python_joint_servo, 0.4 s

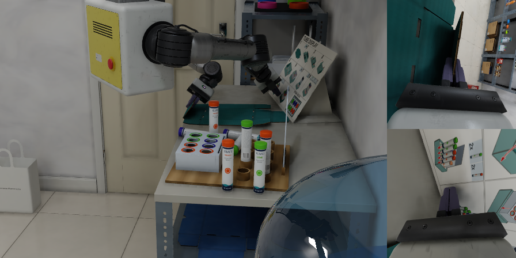R joints 82 -8 -115 48 53 -51 15, 713 83 908, 68 0 -73, 67 -39 63, 0. L joints 73 42 -104 105 121 -82 -61, 332 158 890, -75 -19 -63, -63 51 59, 3. Torso joints 362. Base. Camera -741 -1607 1528, 49 80 -34, 85 -52 0
right.servo_j([1.430, -0.144, -2.000, 0.842, 0.920, -0.884, 0.256])
right.gripper.move(0.000)
left.servo_j([1.274, 0.727, -1.820, 1.831, 2.111, -1.433, -1.070])
left.gripper.move(0.003)
torso.move(0.362)
base.move(0.000, 0.000, 0.000)

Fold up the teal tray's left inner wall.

right.servo_j([1.421, -0.141, -2.002, 0.825, 0.918, -0.870, 0.246])
right.gripper.move(0.005)
left.servo_j([1.270, 0.743, -1.824, 1.853, 2.103, -1.428, -1.067])
left.gripper.move(0.000)
